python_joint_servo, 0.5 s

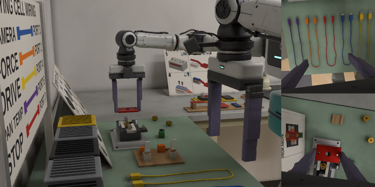R joints 89 46 -83 71 87 -96 109, 559 -349 100, 0 -1 -100, -100 -9 0, 76. L joints 103 58 -84 120 -75 101 -107, 373 240 181, 0 0 -100, 17 -99 0, 128. Torso joints 328. Base. Camera 596 852 420, -7 -97 -21, -100 8 -2
right.servo_j([1.548, 0.808, -1.443, 1.236, 1.513, -1.672, 1.899])
right.gripper.move(0.076)
left.servo_j([1.802, 1.017, -1.467, 2.094, -1.312, 1.765, -1.862])
left.gripper.move(0.128)
torso.move(0.328)
base.move(0.000, 0.000, 0.000)

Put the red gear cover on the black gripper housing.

right.servo_j([1.536, 0.697, -1.464, 1.272, 1.519, -1.644, 2.046])
right.gripper.move(0.064)
left.servo_j([1.798, 1.020, -1.469, 2.097, -1.317, 1.760, -1.863])
torso.move(0.330)
